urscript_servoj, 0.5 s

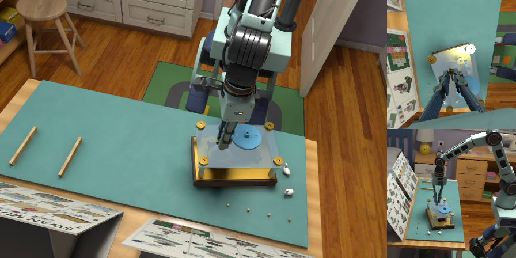R joints -12 23 -15 105 7 53 68, 501 -2 149, 1 0 -100, -96 -27 -1, 14. Torso joints 279. Base. Camera 980 -30 772, -61 -7 -79, -22 97 9
servoj([-0.2152, 0.4044, -0.2687, 1.8272, 0.1308, 0.9177, 1.1873])
rq_move(229)
set_torso([0.279])
set_base([0.000, 0.000, 0.0000])

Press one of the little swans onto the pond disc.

servoj([-0.2283, 0.3704, -0.2541, 1.7885, 0.1016, 0.9998, 1.1425])
rq_move(200)
set_base([0.000, 0.000, 0.0002])
